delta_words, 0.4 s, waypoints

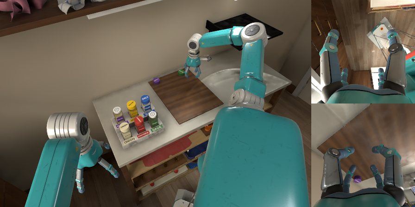R 183 781 926, 1 100 0, -76 1 -65, 57, tips 0 -35 123, 36 0 123, 0 35 123, -35 0 123. L -213 571 254, 0 100 0, 36 0 93, 126, tips 0 73 123, 73 0 123, 0 -73 123, -73 0 123. Base. Camera 1659, -4 75 66, 100 5 0

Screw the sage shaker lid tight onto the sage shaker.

R right 74 down 27 away 62 cw 2 close 1t500500500i499500500m500500500r501500500 L right 0 B500500500
